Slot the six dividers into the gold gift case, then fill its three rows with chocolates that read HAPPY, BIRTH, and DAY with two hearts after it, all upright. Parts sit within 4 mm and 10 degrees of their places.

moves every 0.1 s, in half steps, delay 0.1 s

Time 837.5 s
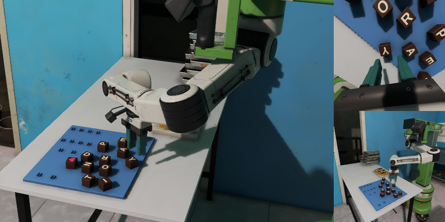C528 R480696551500600501435500576040e512619478

R489508485
hold
R500500500500500502500
hold
hold
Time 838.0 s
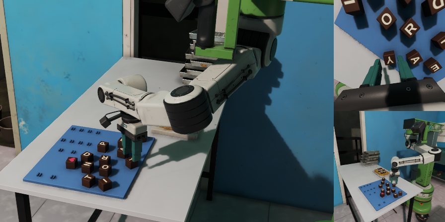C528 R478698548500600500438500578040e514619476

R500510502
R500520502500498500500
R500522502
R500518500
R500510500
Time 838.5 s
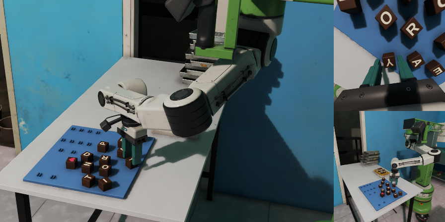C528 R478701548500600500437500578040e514621476

hold
hold
R500500500502500500487
hold
R500500500500500500500
hold
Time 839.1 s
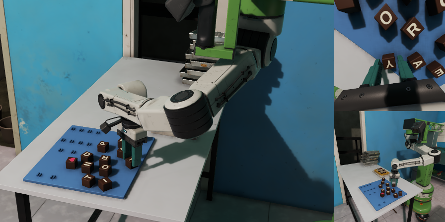C528 R478702548500600501437499578040e515622476

hold
hold
hold
hold
hold
hold
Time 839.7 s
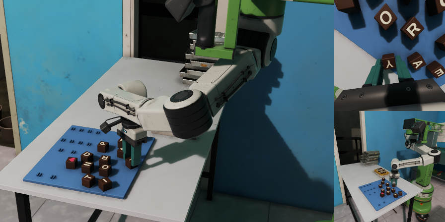C528 R478703548500600500437500578030e515622476

R500496500
R500484500
R502468500
R504452504500498500500e502486496
R505444512500492500500e498490500
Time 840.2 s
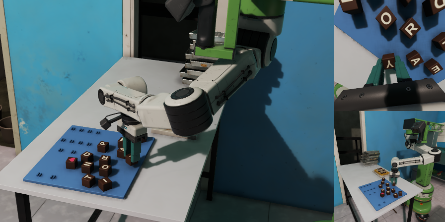C528 R478698548500600500437500578029e515621476

R515450539500474500500e477496516
R525464570500456500500e453506535
R537482599500440500500
R544494617500428500500
R549500626500422500500
